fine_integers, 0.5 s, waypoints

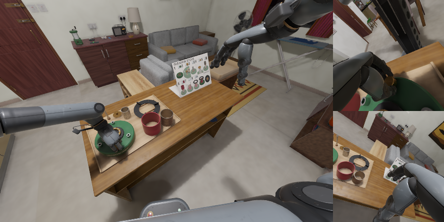R 439 -244 486, 0 0 -100, 97 25 0, 96, tips 17 -13 122, 29 106 123, 6 107 125, -18 107 121. L 433 236 84, 0 0 -100, 68 73 0, 21, tips 17 -27 123, 25 -65 125, 6 -64 124, -14 -43 56. Camera 130 -9 660, 68 -8 -73, -12 -99 0
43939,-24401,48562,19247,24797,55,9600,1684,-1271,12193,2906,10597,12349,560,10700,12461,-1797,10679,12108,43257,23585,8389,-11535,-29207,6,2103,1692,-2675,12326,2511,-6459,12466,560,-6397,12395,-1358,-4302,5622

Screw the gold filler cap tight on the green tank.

43903,-24428,48562,19252,24795,63,9600,1682,-1267,12195,2905,10593,12350,560,10697,12462,-1797,10676,12109,43217,23559,8657,-11065,-29384,-26,2584,1668,-2385,12352,2518,-6739,12478,560,-6681,12395,-1347,-4307,5614
